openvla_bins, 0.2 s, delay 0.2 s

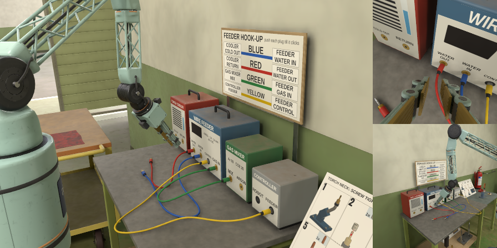R -61 81 1694, 49 62 61, 67 18 -72, 28. Camera 726, -5 -95 -31

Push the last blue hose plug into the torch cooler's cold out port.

112 133 117 125 92 116 40
